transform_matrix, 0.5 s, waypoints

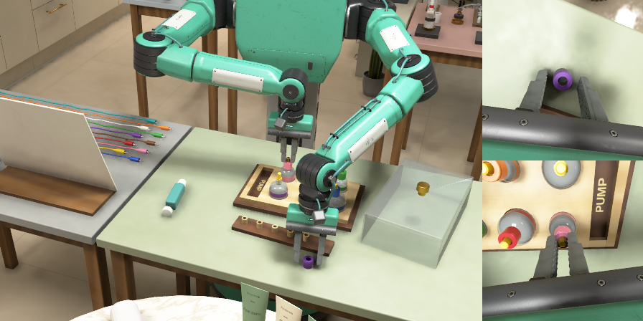R 495 63 96, 1 0 -100, 1 -100 0, 14. L 799 156 23, 21 1 -98, 2 -100 0, 40. Base. Camera 1887 216 959, -83 -17 -53, -21 98 1
right matrix: 1.000 0.015 0.010 0.495 0.015 -1.000 0.000 0.063 0.010 0.000 -1.000 0.096; gripper: 0.014
left matrix: 0.977 0.020 0.213 0.799 0.019 -1.000 0.006 0.156 0.213 -0.002 -0.977 0.023; gripper: 0.040
base: 0.000 0.000 0.000

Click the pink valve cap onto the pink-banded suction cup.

right matrix: 1.000 0.023 0.001 0.496 0.023 -1.000 0.002 0.062 0.001 -0.002 -1.000 0.080
left matrix: 0.980 0.020 0.198 0.801 0.020 -1.000 0.004 0.157 0.198 0.000 -0.980 0.021
base: 0.000 0.000 0.001
